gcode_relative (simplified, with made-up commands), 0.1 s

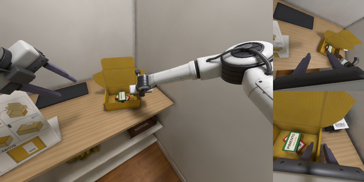R 631 -54 910, 57 5 -82, 9 -100 0, 44. L 455 258 1142, 51 -16 -85, 54 -70 46, 71. Base. Head -4 42. Camera 153 -6 1370, 74 -6 -67, -7 -100 0

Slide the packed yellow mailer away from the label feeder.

T1 G91 G1 X0.0 Y0.0 Z0.0 A0.0 B0.0 C0.0 S4.0
